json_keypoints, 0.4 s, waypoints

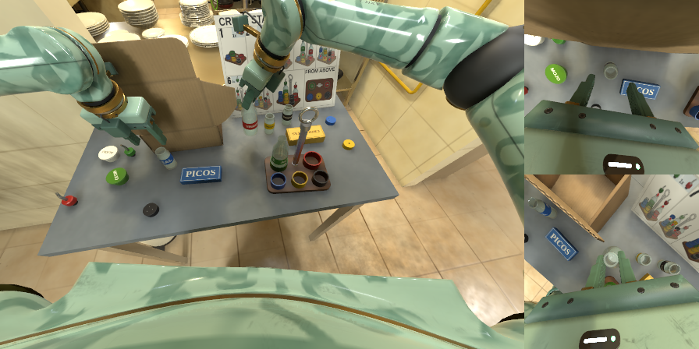R 546 55 175, 17 38 -91, 91 -41 0, 23. L 438 307 132, 17 2 -99, 8 -100 0, 58. Base. Camera 145 4 470, 51 2 -86, 4 -100 0
{"right": {"points": [526.3, 9.1, 284.4, 526.8, 63.3, 175.1, 566.2, 45.7, 175.1]}, "left": {"points": [417.7, 305.0, 250.4, 441.2, 268.1, 132.1, 435.3, 345.8, 132.3]}, "base": [0.0, 0.0, 0.000]}

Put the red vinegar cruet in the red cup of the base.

{"right": {"points": [566.9, -67.5, 336.5, 577.7, -18.3, 227.1, 596.0, -26.5, 227.0]}, "left": {"points": [423.4, 308.3, 223.7, 452.5, 272.8, 106.2, 444.0, 350.3, 106.5]}, "base": [0.2, -0.3, 0.000]}
